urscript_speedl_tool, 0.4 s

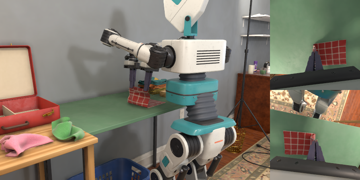R 72 299 1464, -15 99 -2, -70 -12 -70, 3. L -20 299 1565, -6 99 -15, 71 15 69, 3. Base. Camera 421, 0 20 98, 100 0 0

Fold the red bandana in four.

speedl(in_tool([0.009, 0.042, 0.005, -0.01, 0.02, -0.13]), a=5) # right
rq_move(255) # right
speedl(in_tool([-0.008, -0.058, 0.011, -0.01, -0.02, -0.12]), a=5) # left
rq_move(253) # left
set_base([0.000, 0.000, -0.108])
